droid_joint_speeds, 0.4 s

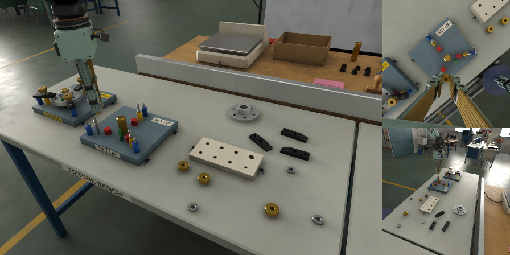R joints -32 44 88 -1 50 81, 762 446 161, -1 -2 -100, -75 -66 2, 17. Torso joints 159. Base. Camera 287 -204 579, 69 43 -58, 50 -86 -5

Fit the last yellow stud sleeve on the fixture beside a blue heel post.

[-0.06, 0.07, -0.06, 0.00, -0.03, 0.15, 0.95, 0.000, 0.000, 0.000, 0.000]
